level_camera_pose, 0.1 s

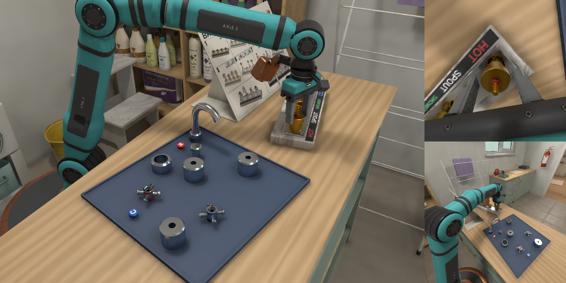R 237 571 935, 0 100 0, -78 0 -63, 57. Base. Camera 652, -1 58 82, 100 1 0
R559643484500600500422500437057 B500500500

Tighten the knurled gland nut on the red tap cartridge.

R559643484500600500422500437017
